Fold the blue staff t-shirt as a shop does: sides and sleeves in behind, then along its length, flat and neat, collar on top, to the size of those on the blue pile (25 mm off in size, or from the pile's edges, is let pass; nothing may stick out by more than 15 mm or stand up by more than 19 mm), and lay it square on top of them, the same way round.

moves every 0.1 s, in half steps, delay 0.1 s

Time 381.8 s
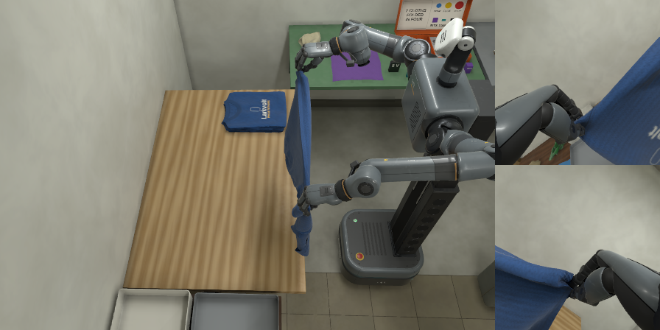C556 R535772536453588501412453500000t515539624i524552625m506550626r487548621e595788612 L533795404473596500596527499002t514464624i524446625m506445626r487453621e659738404

R497524501 L497520493501500498500
R498524499499500497500 L497522493
R498528499500500496500 L497524493
R498530499 L497526493499498497500
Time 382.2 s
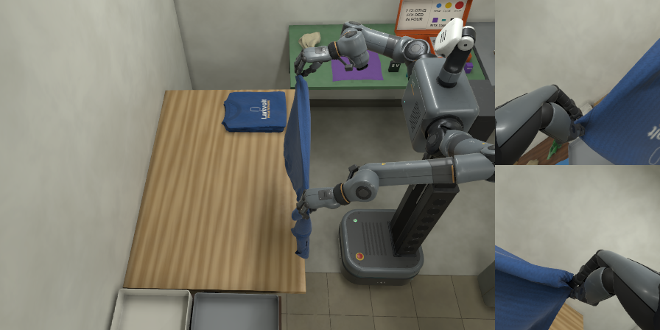C556 R534778535455589500411455501000t515539624i524552625m506550626r487548621e596791613 L533799404473596501596527499002t514464624i524446625m506445626r487453621e657739403

R498530499502500497500 L496528495e489508491
R497532501500500496500 L494528494e490516485
R496532500 L495528492e489516487
R496532500500498496500 L493530491
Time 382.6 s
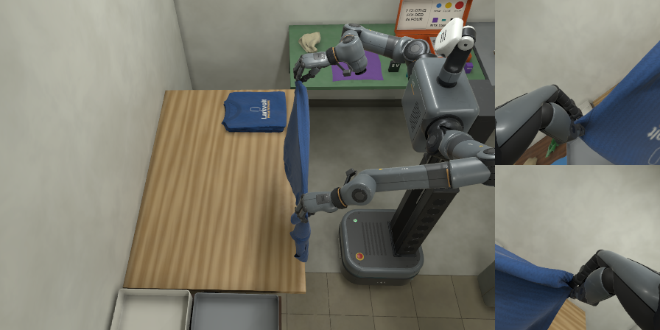C556 R534784535457590500410457501000t515539624i524552625m506550626r487548621e597794613 L532805404475597500597525499002t514464624i524446625m506445626r487453621e655740401

R497534501 L492530493499498497500
R497534501500500496500 L491530495
R496536500500500496500 L491530495
R496536500501500494500 L490532494
